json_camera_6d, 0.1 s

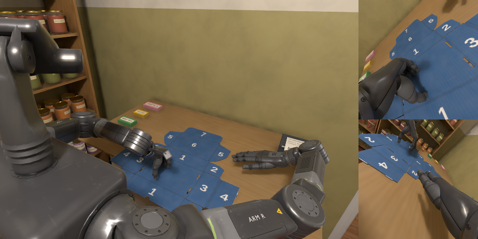R 300 219 800, -23 78 59, -83 -47 30, 30, tips 57 103 75, 27 143 97, 5 153 102, -17 143 99, -39 119 90. L -70 206 817, -2 88 47, -50 40 -77, 62, tips 15 -9 125, 21 -86 126, 4 -85 125, -12 -86 122, -27 -88 109. Base. Camera 1469, 1 -87 -49
{"right": {"position": [0.300, 0.219, 0.800], "rotation": [-0.513, 0.415, -0.751, -0.827, -0.473, 0.304], "gripper": 0.030, "thumb": [0.057, 0.103, 0.075], "index": [0.027, 0.143, 0.097], "middle": [0.005, 0.153, 0.102], "ring": [-0.017, 0.143, 0.099], "little": [-0.039, 0.119, 0.090]}, "left": {"position": [-0.070, 0.206, 0.817], "rotation": [0.865, 0.250, -0.434, -0.501, 0.397, -0.769], "gripper": 0.062, "thumb": [0.015, -0.009, 0.125], "index": [0.021, -0.086, 0.126], "middle": [0.004, -0.085, 0.125], "ring": [-0.012, -0.086, 0.122], "little": [-0.027, -0.088, 0.109]}, "base": [0.000, 0.000, 0.000]}

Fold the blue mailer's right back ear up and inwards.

{"right": {"position": [0.295, 0.230, 0.810], "rotation": [-0.513, 0.416, -0.751, -0.828, -0.472, 0.304], "gripper": 0.030, "thumb": [0.057, 0.103, 0.075], "index": [0.027, 0.143, 0.097], "middle": [0.005, 0.154, 0.102], "ring": [-0.017, 0.145, 0.098], "little": [-0.040, 0.123, 0.085]}, "left": {"position": [-0.070, 0.209, 0.819], "rotation": [0.865, 0.250, -0.434, -0.501, 0.397, -0.769], "gripper": 0.062, "thumb": [0.015, -0.008, 0.125], "index": [0.021, -0.087, 0.126], "middle": [0.004, -0.086, 0.125], "ring": [-0.012, -0.086, 0.122], "little": [-0.028, -0.088, 0.109]}, "base": [0.000, 0.000, 0.000]}
